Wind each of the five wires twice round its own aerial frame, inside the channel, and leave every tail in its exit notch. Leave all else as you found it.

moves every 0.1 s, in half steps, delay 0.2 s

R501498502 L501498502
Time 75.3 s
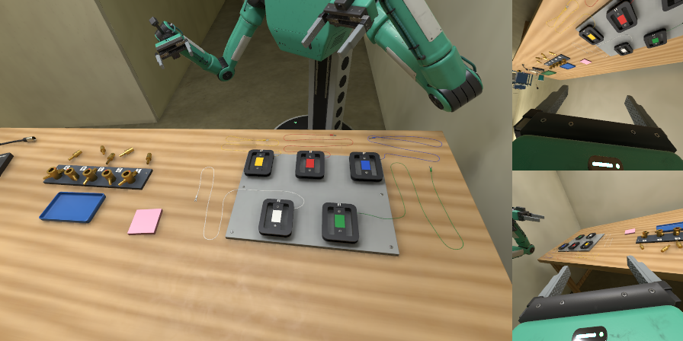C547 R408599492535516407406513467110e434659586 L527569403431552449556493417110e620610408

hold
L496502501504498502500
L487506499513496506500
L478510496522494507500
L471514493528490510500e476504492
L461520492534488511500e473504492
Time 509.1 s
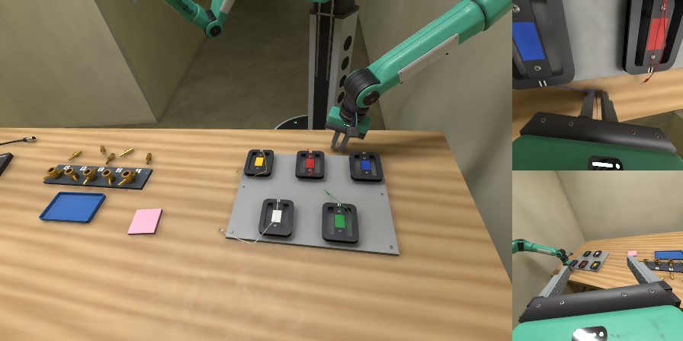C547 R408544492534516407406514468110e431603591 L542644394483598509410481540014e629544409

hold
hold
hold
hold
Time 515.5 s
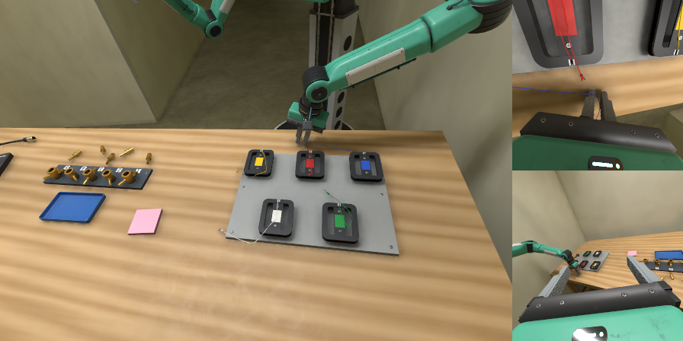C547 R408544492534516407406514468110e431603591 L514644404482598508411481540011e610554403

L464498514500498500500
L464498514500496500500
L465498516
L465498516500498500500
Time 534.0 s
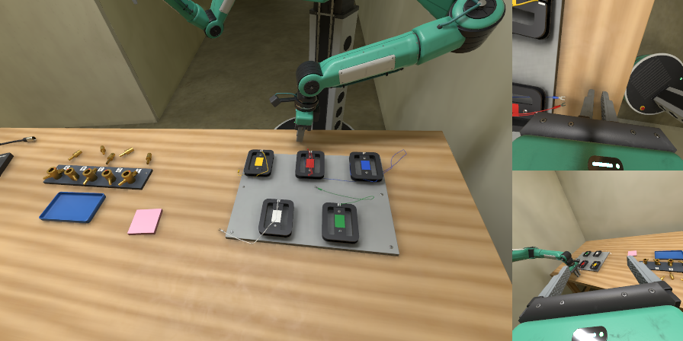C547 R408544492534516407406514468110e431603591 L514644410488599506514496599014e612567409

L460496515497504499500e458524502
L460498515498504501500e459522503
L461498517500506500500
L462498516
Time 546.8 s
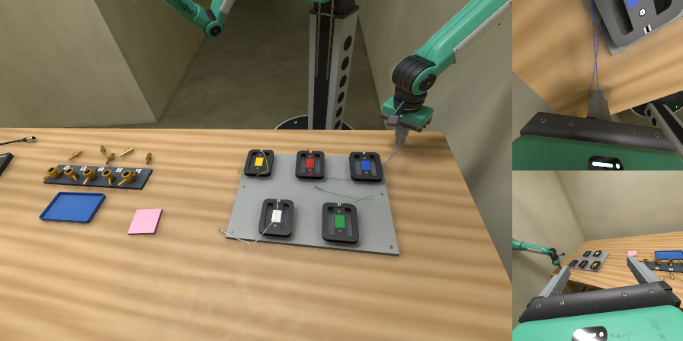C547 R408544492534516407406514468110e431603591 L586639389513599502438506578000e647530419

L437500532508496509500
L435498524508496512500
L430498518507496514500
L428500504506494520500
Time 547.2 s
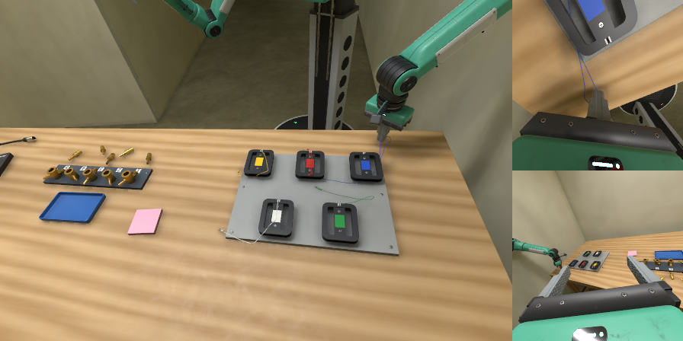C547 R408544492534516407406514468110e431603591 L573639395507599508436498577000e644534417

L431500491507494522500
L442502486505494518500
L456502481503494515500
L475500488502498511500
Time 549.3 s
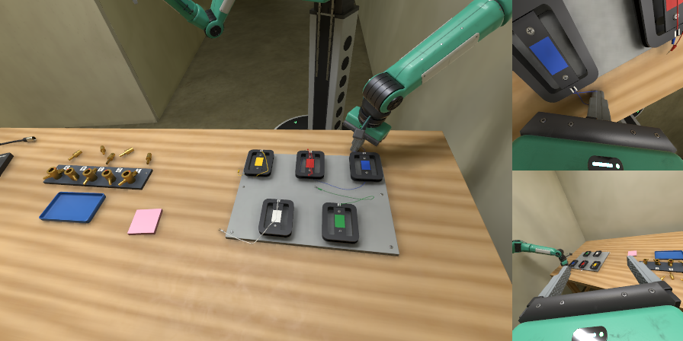C547 R408544492534516407406514468110e431603591 L555645391487598514433481572003e636543412

L493500507501496502500
L486500512501494502500
L484500516499492503500
L481500518501490504500
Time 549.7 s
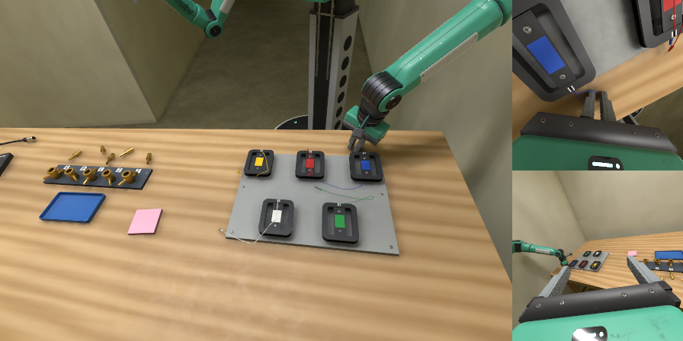C547 R408544492534516407406514468110e431603591 L554645392487598514432480571010e636543412

L477500520502492503497
L474500522501492502500
L474500522503492501500
L479500516501490502500
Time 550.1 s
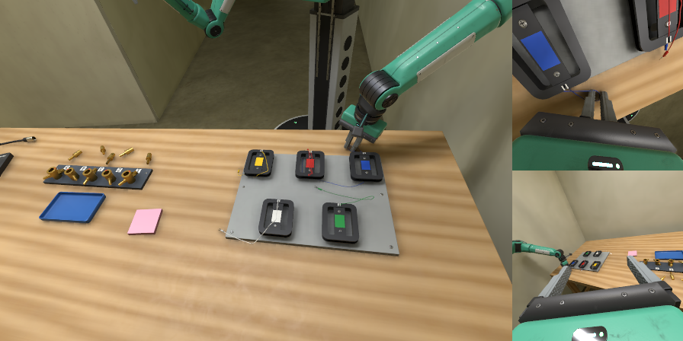C547 R408544492534516407406514468110e431603591 L551645393485598513428480566011e635544412

L482500512501490502500
L483500511500492500504
L485498510500494500500
L488498508501496502500
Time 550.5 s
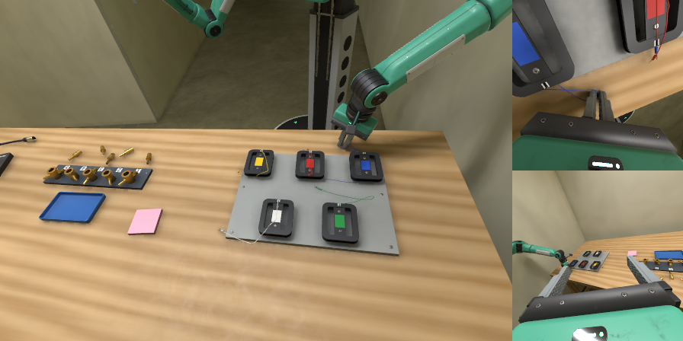C547 R408544492534516407406514468110e431603591 L547645396484598512423479561006e633545412

L493500504499498503500
hold
L498498504500500500500
hold
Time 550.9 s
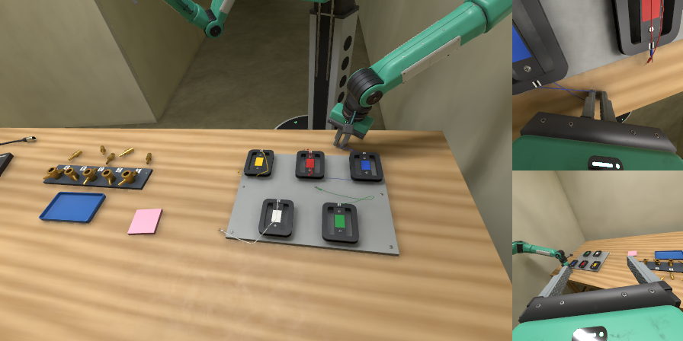C547 R408544492534516407406514468110e431603591 L544645397483598512421479558010e633546411

hold
hold
L487498509500496500500
L474498515500490500500
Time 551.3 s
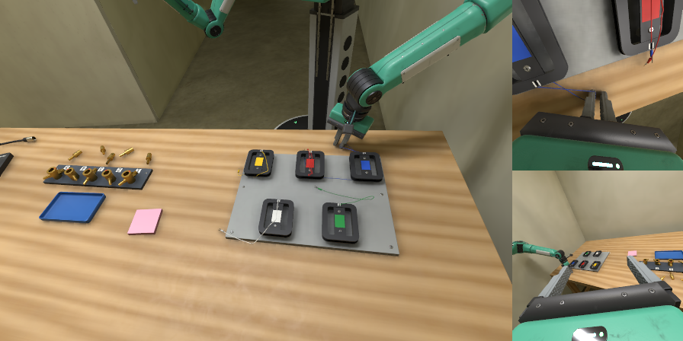C547 R408544492534516407406514468110e431603591 L544645397483598512421480558010e632546411

L465498519501490502500e476512489
L459498525502492503500
L452496529504494502500
L447498536504496502500
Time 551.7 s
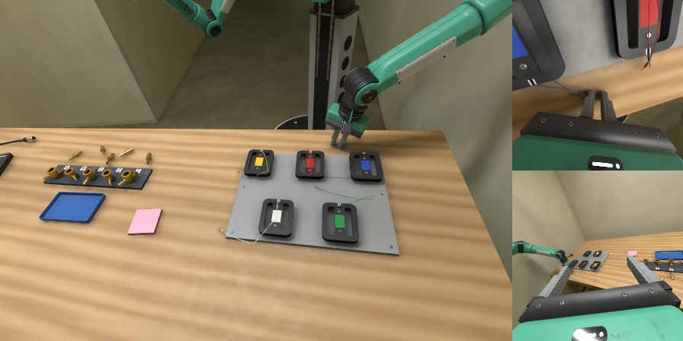C547 R408544492534516407406514468110e431603591 L542645398483598510417481553012e631547410

L442500539503496505497
L438500541504498507500
L440498540506498506500
L465500519503494501500
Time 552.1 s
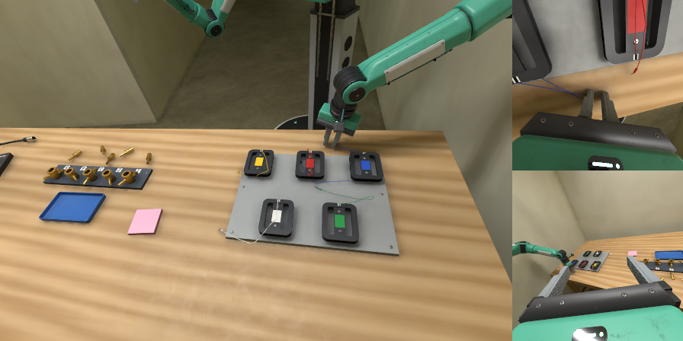C547 R408544492534516407406514468110e431603591 L536644399485599507414483548015e626550408

L475498509500494500500
L480498506
R504498499 L475498509500496500500
L470498513
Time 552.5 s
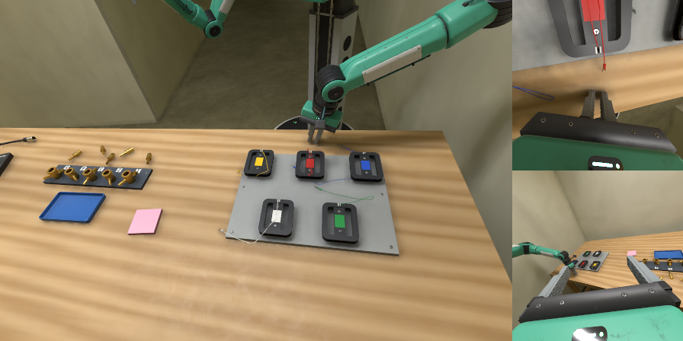C547 R407544493534515407406514468110e431603591 L525645405483598509413481545011e619555407

L467496515499498498500
L465496516499498498500
L468498514
L470500513500498500500
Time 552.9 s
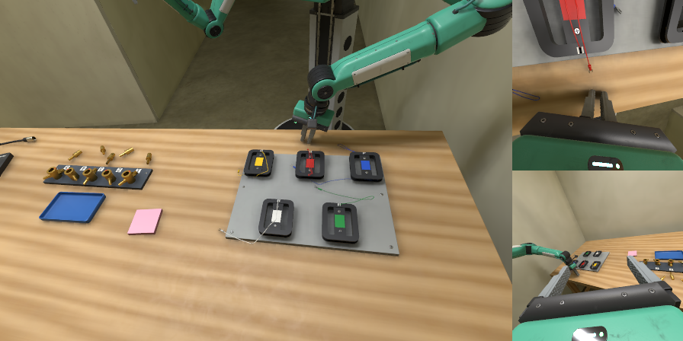C547 R408544492534516407406514468110e431603591 L519645407483598509412481543011e614558406

L470498513499496498500
L469498511
L470498513
L472498512500498500500
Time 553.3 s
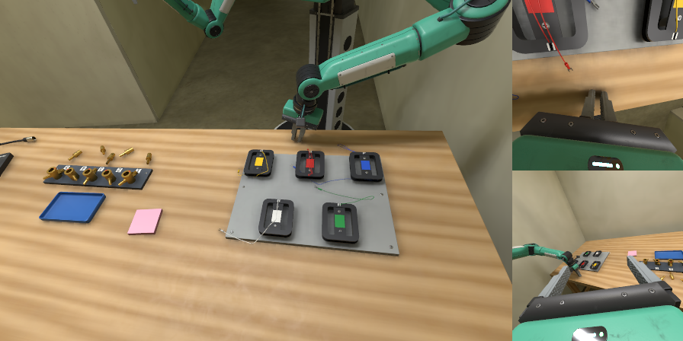C547 R408544492534516407406514468110e431603591 L512645410484598508411482541011e608561405

L476498511
L484498508
L492498506
hold
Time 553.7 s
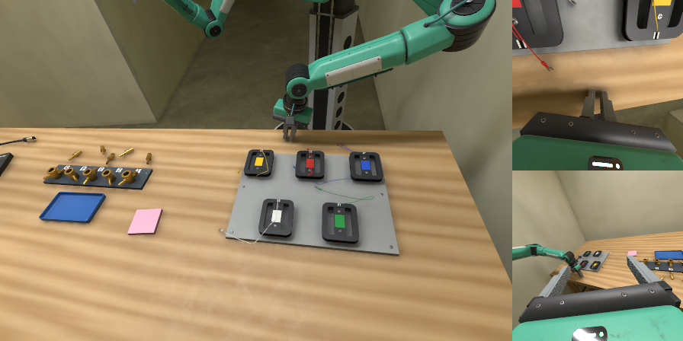C547 R407544492534516407406514468110e431603591 L505645412485598508410483540011e602564404

hold
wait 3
L503498501
hold
hold
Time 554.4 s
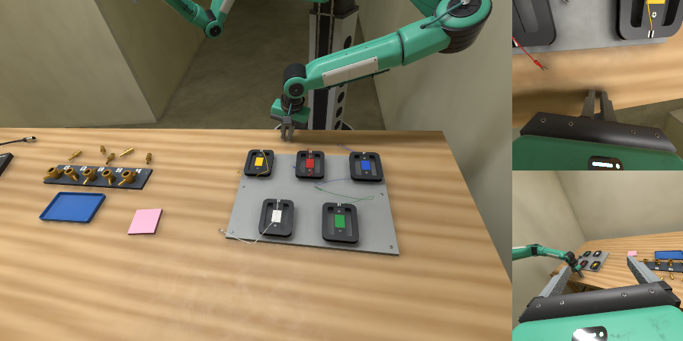C547 R407544492534516407406514468110e431603591 L504645412484598508410482541011e601564404

hold
L524474493499474496500
L550452486498450494500
L570456479499450496500
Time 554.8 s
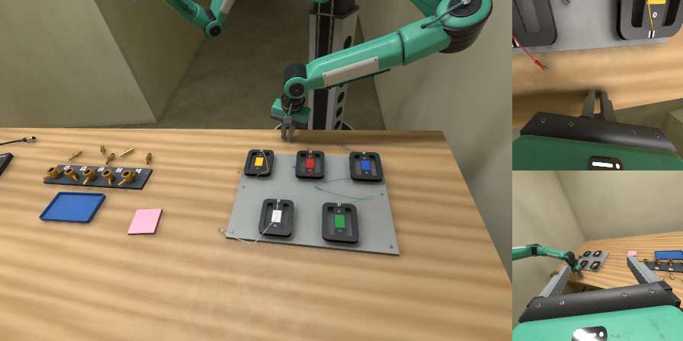C547 R407544492534516407406514468110e431603591 L505644412485599508409483538011e601564404

L582474474501456497500
L589486467501460497500
L587494464501462497500
L586498459501464497500
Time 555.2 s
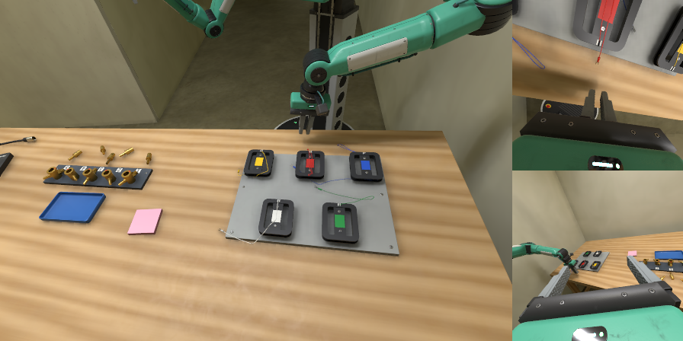C547 R408544492534515407406514468110e431603591 L521636407486599502401486502011e615557406

L583498454499464498500
L582502453499460498500
L576504452499458498500
L560506460497460499500
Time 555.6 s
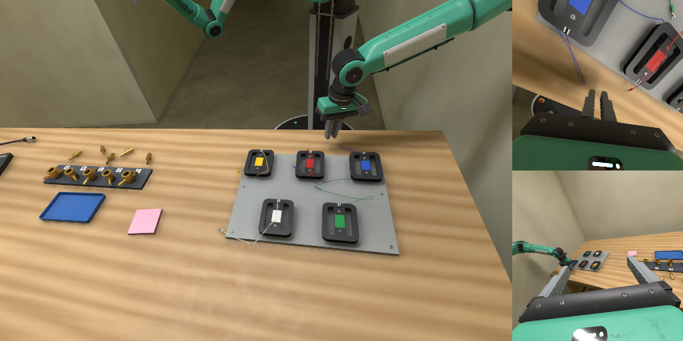C547 R408544492534516407406514468110e431603591 L539636397488599498404487474011e630547410

L538506474498466501500
L520506487498476501500
L508502494500484500500
L504500499500490500500
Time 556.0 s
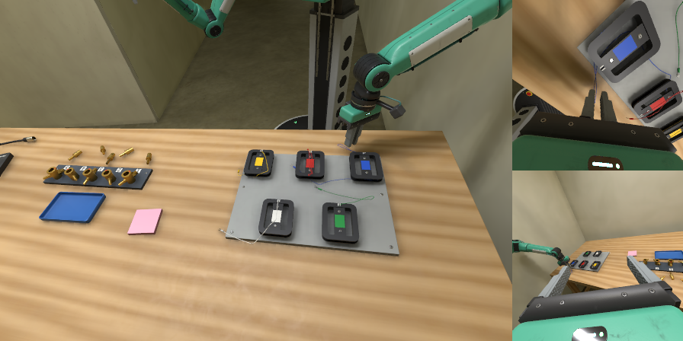C547 R408544492534516407406514468110e431603591 L551637389489599493415487449011e637542413

hold
hold
hold
hold
L499498503
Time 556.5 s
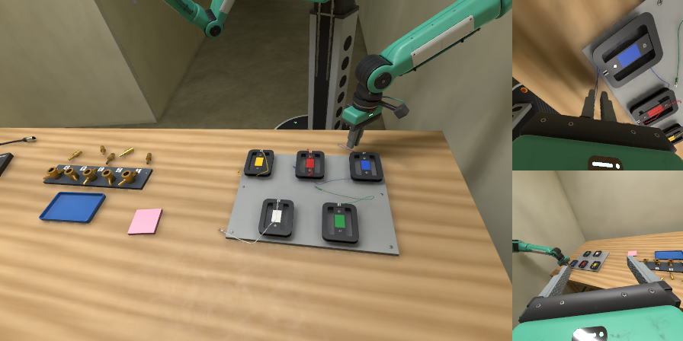C547 R408544492534516407406514468110e431603591 L552638389489599493419487444011e638541414

L498498504
hold
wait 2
L498504504504496492503
L493512507508494487500e470520484
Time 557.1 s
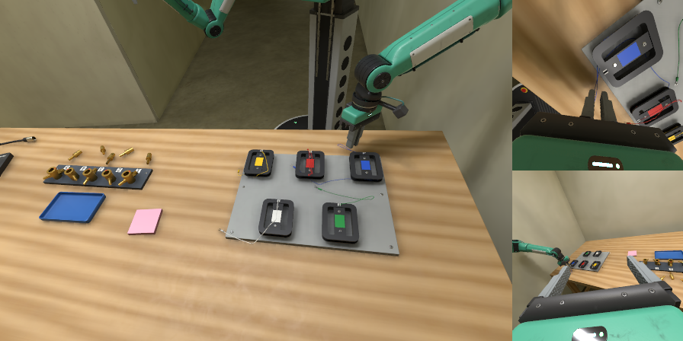C547 R408544492534516407406514468110e431603591 L552638389489599493418487444011e638541414

L488516508510492486496
L492514506510492486500
L497514507506496491500
L499512503
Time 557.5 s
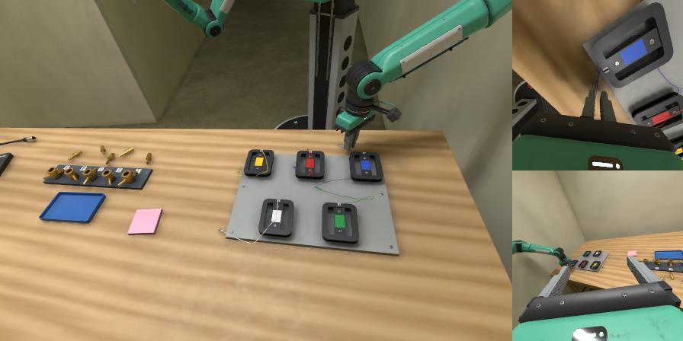C547 R407544492534516407406514468110e431603591 L550641390498600499421497439010e633545411

L500508500
L498504501
L498504501
L498506501
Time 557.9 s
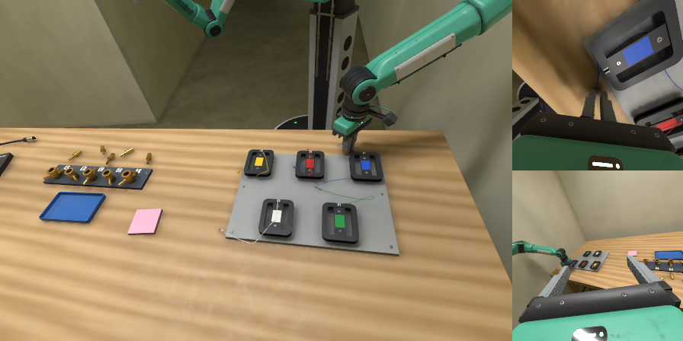C547 R408544492534516407406514468110e431603591 L550643390500600500421500438010e630548410

L499506503
L499504503
L501502502
hold
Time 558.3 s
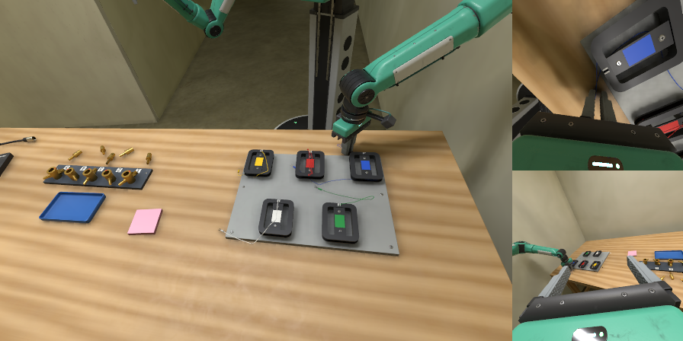C547 R408544492534516407406514468110e431603591 L549645390500600500421500438010e629548410

hold
L501500502500500500490
hold
hold
hold
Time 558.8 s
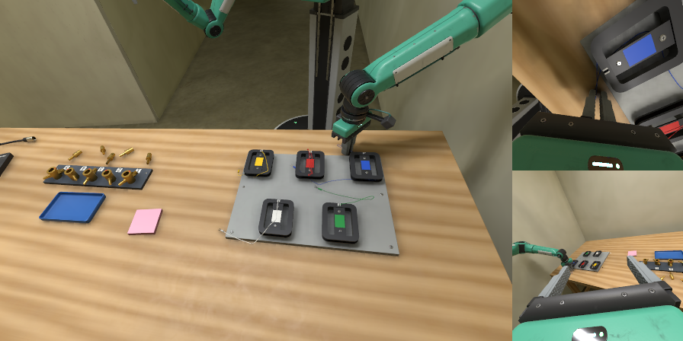C547 R408544492534516407406514468110e431603591 L549645390500600500421501438000e629549410

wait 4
L498488504501500502500
L496476505503502505500
L497472507506518508500
L500476507507536510500
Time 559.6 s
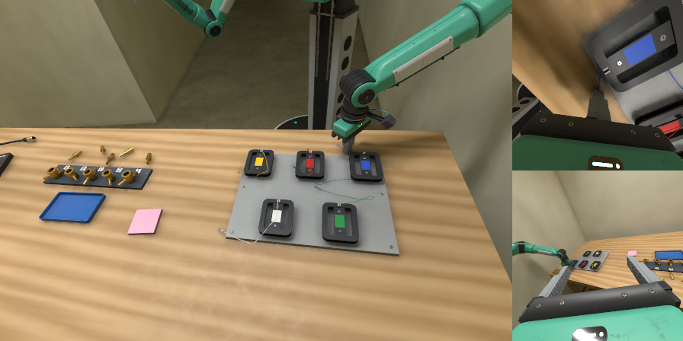C547 R408544492534516407406514468110e431603591 L549644390500600501421500438000e630548410

L503480505505546511500
L504484502502552511500
L505486504501556509500
L505488504499556510500
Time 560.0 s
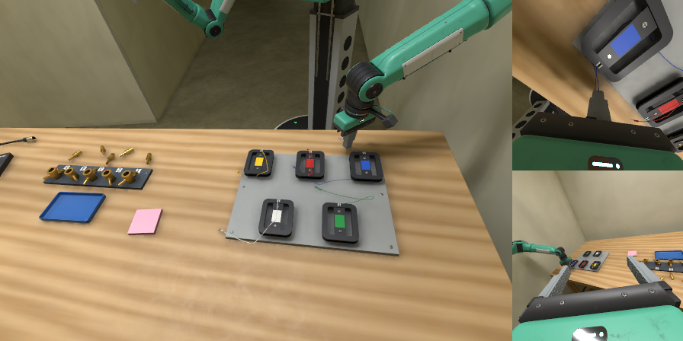C547 R408544492534516407406514468110e431603591 L549640391494600506409497458000e633545411

L504490502498556511500
L506490501498554511500
L506492501498554511500
L506494501499554513500
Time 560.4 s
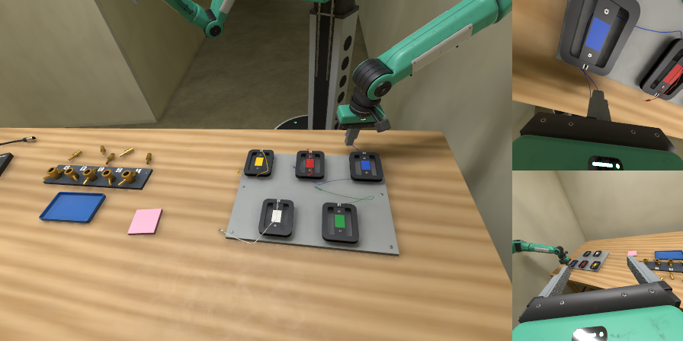C547 R408544492534516407406514468110e431603591 L550637391490599509401489500000e635543412

L504494502500554514500
L503496501499550517500
L503496501501530512500
L501496502
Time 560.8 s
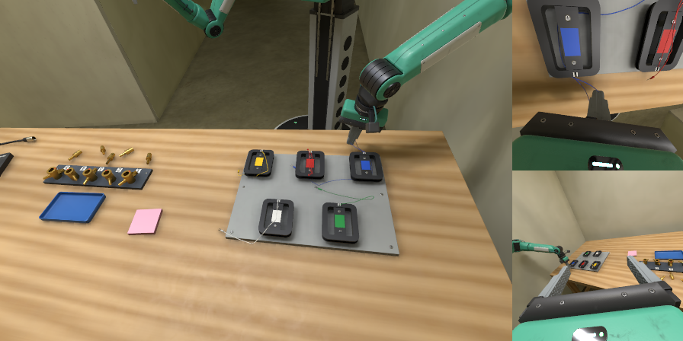C547 R408544492534516407406514468110e431603591 L551636391485598514410481540000e637541413

hold
hold
L498498504
L496496508
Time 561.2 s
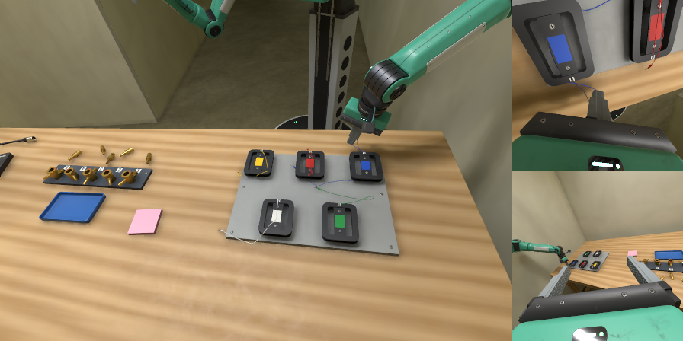C547 R408544492534516407406514468110e431603591 L551636391482597516417476551000e637541413

L494496509
L493496507
L491496508
L491494511
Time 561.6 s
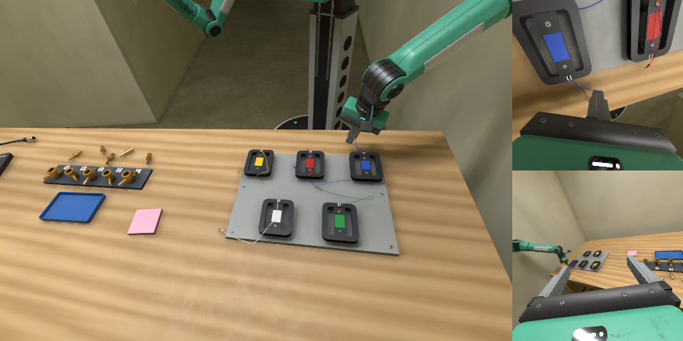C547 R408544492534516407406514468110e431603591 L550636392482597516417476551000e637541413

L491494511
L501498502
L501498502
hold
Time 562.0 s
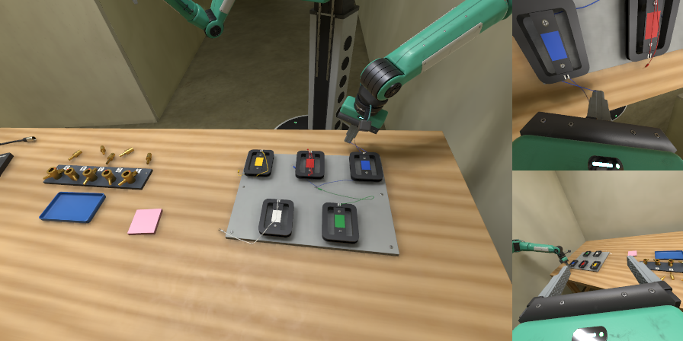C547 R408544492534516407406514468110e431603591 L549636392482597516417477551000e637541413

hold
hold
L499498503
L499492503502502503500
L498484504508502512500
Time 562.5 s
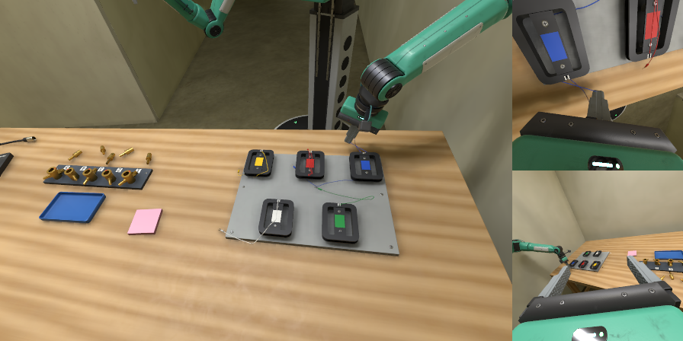C547 R408544492534516407406514468110e431603591 L549636392482597516417476551000e637541413

L498476504512502518500
L501474504513502520500
L499478506513500516500
L496486505
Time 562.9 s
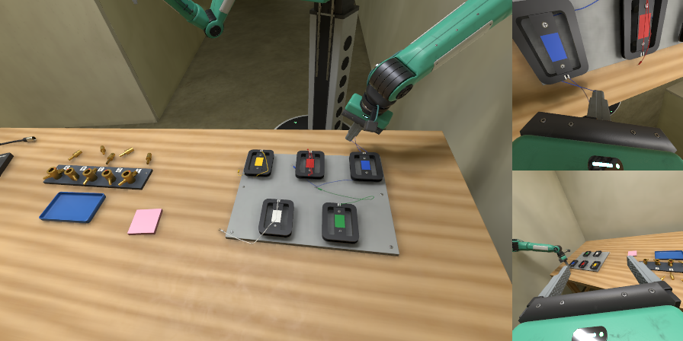C547 R408544492534516407406514468110e431603591 L550632392474594522421466550000e639539414

L496498505498502501500
L499514503492506496500
L503526501490506492500
L504534499488506489500
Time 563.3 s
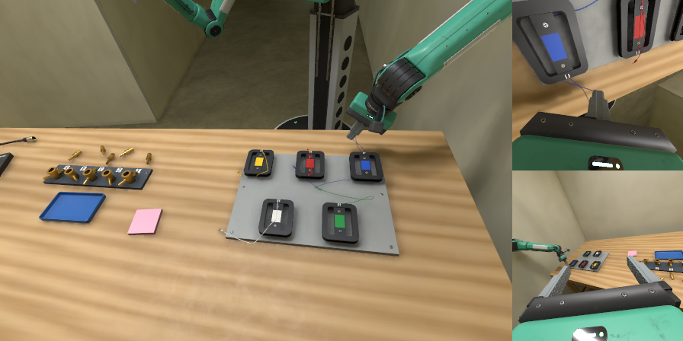C547 R408544492534516407406514468110e431603591 L550632392470592525422462550000e640538415

L503536501485508488500
L501536502485508488500
L501532502488506489500
L499524503492506491500
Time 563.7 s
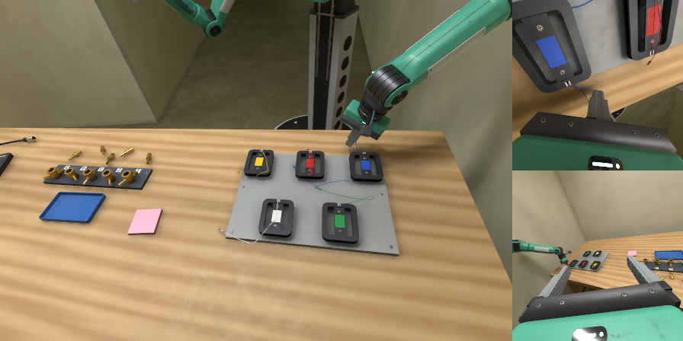C547 R408544492534516407406514468110e431603591 L550639391479596517423473557000e637542413

L501514502494504494510
hold
L501500502
hold
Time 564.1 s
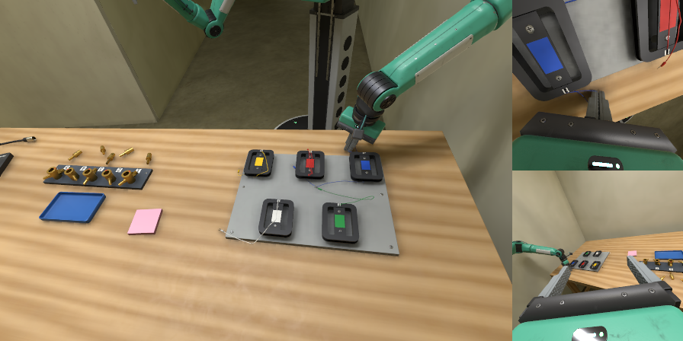C547 R408544492534516407406514468110e431603591 L550644391485598512423481561009e635545412

hold
hold
L497498507498514501500
L493500512497528502500
L491498516497532502500
